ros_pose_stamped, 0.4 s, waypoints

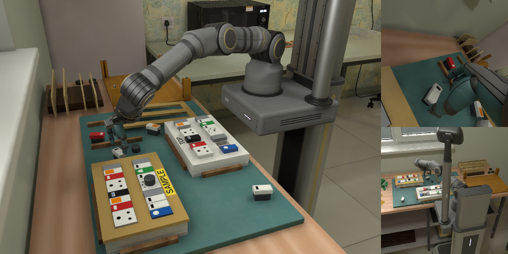R 606 166 869, 1 0 -100, 34 -94 0, 35, tips 13 7 104, 13 71 105, 6 36 62. Base. Camera 681 949 1321, -30 -83 -46, -94 34 0
pose: {position: {x: 0.6060, y: 0.1665, z: 0.8693}, orientation: {x: 0.985, y: 0.171, z: 0.003, w: 0.001}}
gripper: {position: 0.0346}
thumb: {thumb_x: 0.0127, thumb_y: 0.0068, thumb_z: 0.1042}
index: {index_x: 0.0131, index_y: 0.0715, index_z: 0.1055}
middle: {middle_x: 0.0056, middle_y: 0.0364, middle_z: 0.0620}
base: {forward: 0.0000, left: 0.0000, turn_left: 0.000}

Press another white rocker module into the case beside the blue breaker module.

pose: {position: {x: 0.6060, y: 0.1665, z: 0.8533}, orientation: {x: 0.985, y: 0.171, z: 0.001, w: 0.004}}
gripper: {position: 0.0351}
thumb: {thumb_x: 0.0130, thumb_y: 0.0063, thumb_z: 0.1042}
index: {index_x: 0.0130, index_y: 0.0716, index_z: 0.1055}
middle: {middle_x: 0.0056, middle_y: 0.0369, middle_z: 0.0616}
base: {forward: 0.0000, left: -0.0007, turn_left: 0.000}
